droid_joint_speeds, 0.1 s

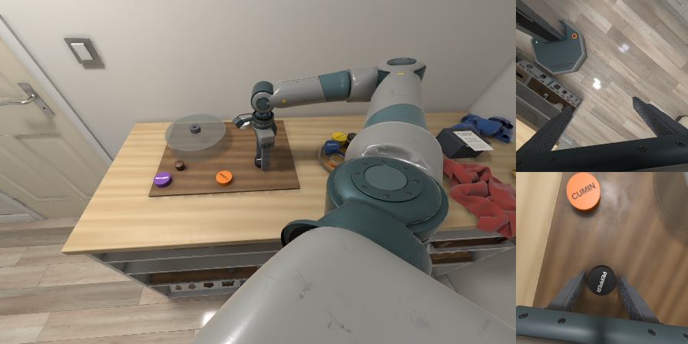R joints 78 84 -90 120 -97 80 -16, 435 -490 26, 0 0 -100, 80 -60 0, 70. L joints -1 116 14 130 118 -83 41, 379 423 272, 0 0 -100, 0 100 0, 128. Torso joints 730. Base. Head -51 49. Camera 103 -61 573, 42 -51 -75, -77 -64 0

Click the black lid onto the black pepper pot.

[0.00, -0.01, 0.00, -0.01, 0.01, 0.01, -0.01, 0.76, 0.00, 0.00, 0.00, 0.00, 0.00, 0.00, 0.00, 0.00, 0.000, 0.000, 0.000, 0.00, 0.00, 0.00]
